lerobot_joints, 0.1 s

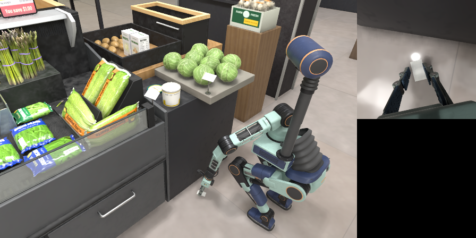R joints -63 111 -23 74 148 20 79, 370 264 29, 22 11 -97, 43 -90 -1, 42. Torso joints 13. Camera -410 1216 1584, 60 -55 -58, -67 -74 0
{"j1.pos": -62.5, "j2.pos": 111.3, "j3.pos": -22.7, "j4.pos": 74.2, "j5.pos": 147.8, "j6.pos": 20.4, "j7.pos": 79.1, "grip.pos": 31, "t1.pos": 13.4}

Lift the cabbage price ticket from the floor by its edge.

{"j1.pos": -62.5, "j2.pos": 111.3, "j3.pos": -22.7, "j4.pos": 74.1, "j5.pos": 147.9, "j6.pos": 20.5, "j7.pos": 79.1, "grip.pos": 33, "t1.pos": 13.7}
